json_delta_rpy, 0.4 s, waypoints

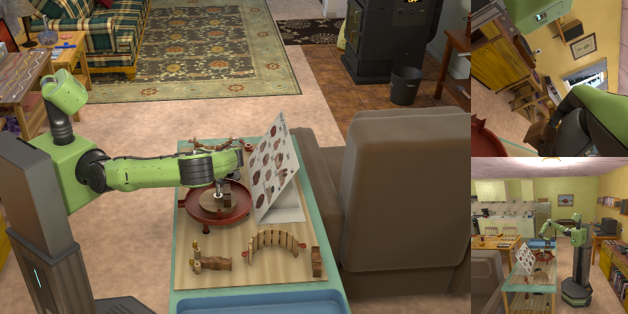R 417 -237 239, 38 45 -81, -33 88 34, 11, tips 15 29 124, 15 65 125, 7 45 63, -10 43 56. Base. Camera -645 -1253 1292, 64 51 -57, 62 -79 -1

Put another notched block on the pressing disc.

{"arm": {"position": {"x": -7.1, "y": -39.0, "z": -63.5}, "rotation": {"roll": -16.4, "pitch": 10.9, "yaw": 18.1}, "grip": 0.00, "thumb": {"thumb_x": 5.0, "thumb_y": 40.1, "thumb_z": -20.0}, "index": {"index_x": 8.8, "index_y": -42.7, "index_z": -24.5}, "middle": {"middle_x": 0.0, "middle_y": 0.1, "middle_z": 0.0}, "ring": {"ring_x": 0.0, "ring_y": -0.4, "ring_z": 0.0}}, "base": {"forward": -0.1, "left": 0.0, "turn_left": 0.0}}
